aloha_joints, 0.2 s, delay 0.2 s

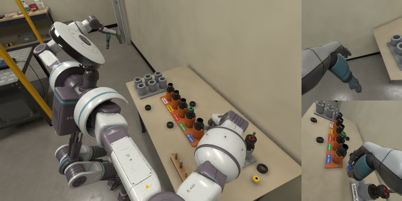R joints 95 106 -71 118 114 -49 -37, 503 -530 162, 0 0 -100, 77 64 0, 23, tips 21 36 153, 34 80 154, 9 80 154. L joints 95 96 -46 110 89 -70 16, 603 587 330, 0 0 -100, -100 0 0, 119, tips 22 14 152, 30 -130 154, 6 -130 154. Torso joints 386. Camera -47 -740 916, 44 59 -68, 74 -66 -10
[1.654, 1.679, -0.811, 1.916, 1.547, -1.220, 0.285, 1.00, 0.022, 0.014, 0.152, 0.030, -0.130, 0.154, 0.006, -0.130, 0.154, 1.657, 1.857, -1.244, 2.062, 1.996, -0.863, -0.639, 0.19, 0.021, 0.036, 0.153, 0.034, 0.080, 0.154, 0.009, 0.080, 0.154, 0.386]

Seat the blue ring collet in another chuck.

[1.654, 1.679, -0.811, 1.916, 1.548, -1.220, 0.284, 1.00, 0.022, 0.014, 0.152, 0.030, -0.130, 0.154, 0.006, -0.130, 0.154, 1.677, 1.777, -1.097, 2.163, 1.884, -0.953, -0.363, 0.07, 0.022, 0.048, 0.150, 0.033, 0.074, 0.153, 0.009, 0.075, 0.152, 0.386]
